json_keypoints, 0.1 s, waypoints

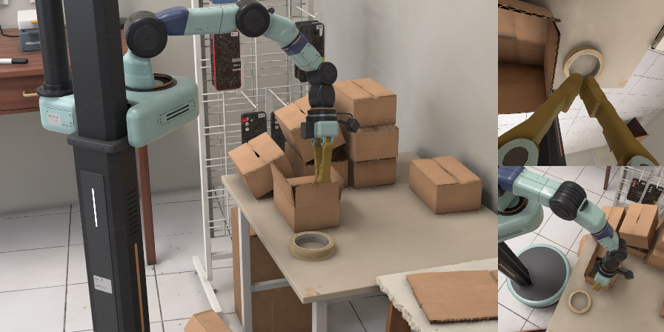R 243 -313 140, -30 -16 -94, -66 -68 32, 0. Camera -1269 -1040 834, 80 48 -37, 51 -86 -3
{"arm": {"points": [278.3, -293.9, 253.0, 249.2, -306.5, 136.9, 236.1, -320.1, 143.4]}}

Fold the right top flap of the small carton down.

{"arm": {"points": [311.7, -269.1, 217.0, 283.2, -281.4, 100.7, 269.5, -295.7, 107.4]}}
